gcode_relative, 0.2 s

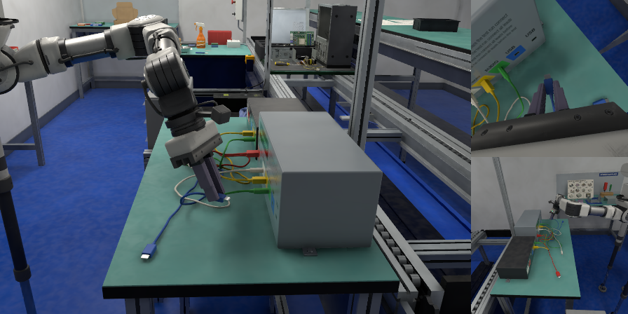R 742 -318 83, 36 -18 -91, -44 -90 0, 16. Base. Camera 733 -1011 428, 6 93 -37, 100 -6 2

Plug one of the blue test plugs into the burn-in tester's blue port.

G91 G1 X7.3 Y6.7 Z0.0 A-0.2 B0.1 C8.1 S0.0
